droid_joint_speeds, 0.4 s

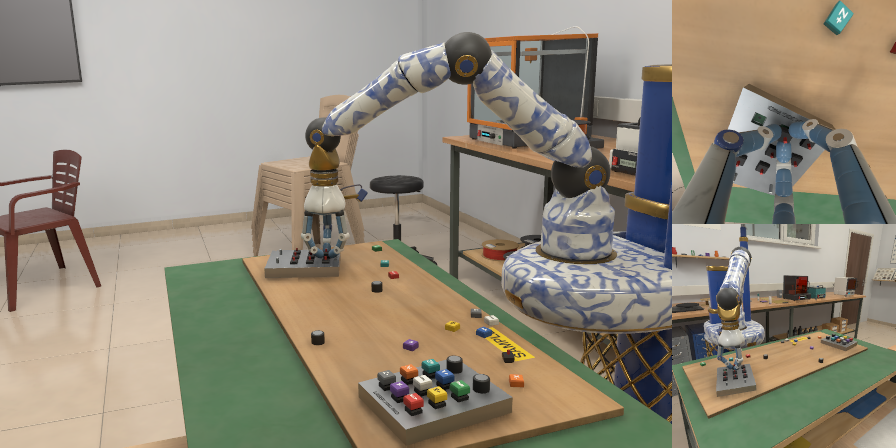R joints 5 41 -27 87 21 57 -106, 547 -199 51, 2 0 -100, 36 93 1, 12, tips 0 -12 145, 14 7 145, -12 7 146. Torso joints 494. Base. Camera 892 1092 462, -27 -93 -25, -96 28 -4

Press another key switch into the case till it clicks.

[0.00, 0.01, 0.00, 0.00, 0.00, -0.01, 0.00, 0.89, 0.000, -0.059, 0.036, 0.080, 0.041, 0.061, -0.079, 0.041, 0.061, 0.000, 0.000, 0.000, 0.000]
